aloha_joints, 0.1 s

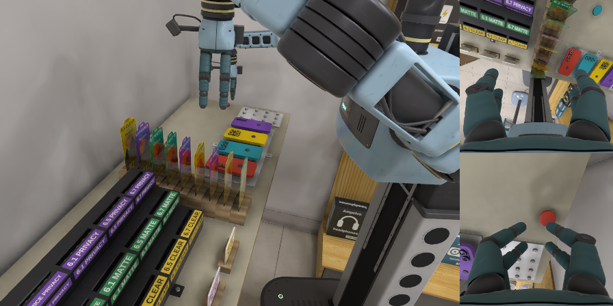R joints 52 85 -62 65 -89 82 -105, 378 -639 64, -4 2 -100, -10 -99 -1, 29, tips 19 -23 131, 19 23 130, -19 23 130, -19 -23 130. L joints 122 18 -94 87 -60 98 -20, 428 20 336, 0 0 -100, 0 -100 0, 112, tips 19 66 131, 19 -66 131, -19 -66 131, -19 66 131. Torso joints 671. Base. Camera 417 627 568, -4 -85 -53, -100 1 7
[2.132, 0.315, -1.633, 1.513, -1.044, 1.711, -0.352, 1.00, 0.019, 0.066, 0.131, 0.019, -0.066, 0.131, -0.019, -0.066, 0.131, -0.019, 0.066, 0.131, 0.908, 1.485, -1.082, 1.134, -1.547, 1.434, -1.834, 0.26, 0.019, -0.023, 0.131, 0.019, 0.023, 0.130, -0.019, 0.023, 0.130, -0.019, -0.023, 0.130, 0.671, 0.000, 0.000, 0.000]

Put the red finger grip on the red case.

[2.132, 0.315, -1.634, 1.512, -1.043, 1.712, -0.352, 1.00, 0.019, 0.066, 0.131, 0.019, -0.066, 0.131, -0.019, -0.066, 0.131, -0.019, 0.066, 0.131, 0.900, 1.397, -1.081, 0.953, -1.560, 1.374, -1.800, 0.30, 0.019, -0.024, 0.131, 0.019, 0.025, 0.131, -0.019, 0.024, 0.131, -0.019, -0.025, 0.131, 0.671, 0.000, 0.000, 0.000]
